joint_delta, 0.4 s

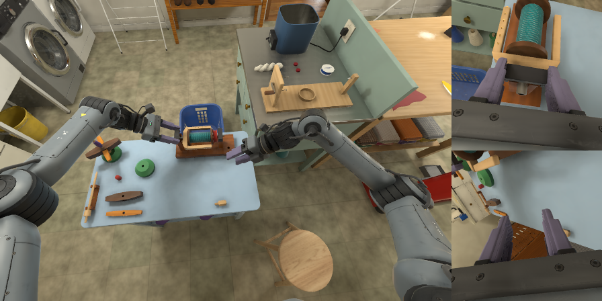R joints 35 45 -39 106 -68 0 -37, 463 -102 964, 9 74 -66, -23 -63 -74, 42. L joints 81 23 -102 47 -51 53 -151, 622 101 951, -12 -77 -63, -99 14 1, 53. Torso joints 693. Base. Camera 220 -14 1565, 42 -10 -90, -22 -97 0

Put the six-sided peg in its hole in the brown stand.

R354498536596532426948500 L500500499499501501501490 B500500500
